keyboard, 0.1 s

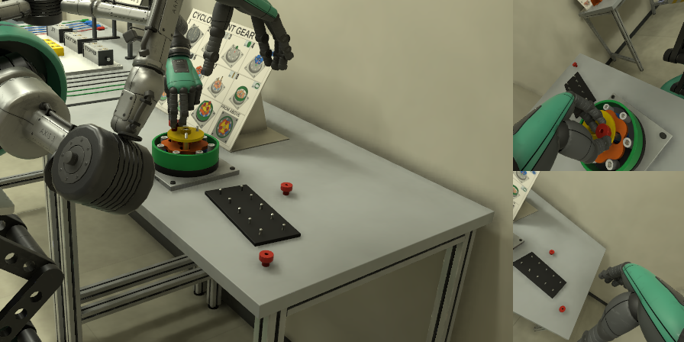R -7 256 950, 0 100 0, 80 0 60, 96, tips 15 -12 123, 21 106 124, 4 106 125, -13 107 122, -28 104 102. L -149 507 1369, 0 100 0, -32 0 95, 16, tips 19 -31 124, 23 -64 126, 5 -61 124, -10 -42 56, -22 -41 51. Base. Camera 1469, 3 41 91, 100 -7 0

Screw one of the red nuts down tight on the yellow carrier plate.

L> s1 e9 x15 thumb -1 0 0
